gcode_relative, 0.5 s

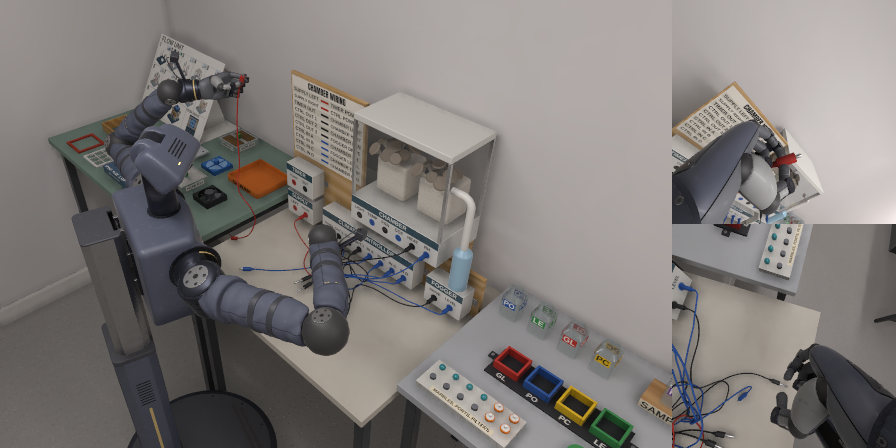R 414 -201 1030, 18 60 -78, 0 -79 -61, 9, tips 18 30 106, 18 64 108, 7 43 74, -10 40 66, -22 39 60. L 389 287 1434, 55 -83 9, -84 -55 5, 0, tips 18 -36 105, 19 -57 107, 6 -45 63, -10 -43 56, -22 -42 51. Base. Camera -143 -1208 2133, 39 69 -61, 88 -48 1

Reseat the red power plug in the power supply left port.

T1 G91 G1 X0.0 Y0.0 Z0.0 A0.0 B0.0 C0.0 S9.3
T2 G91 G1 X0.3 Y4.2 Z-8.5 A0.8 B1.2 C0.5 S0.0
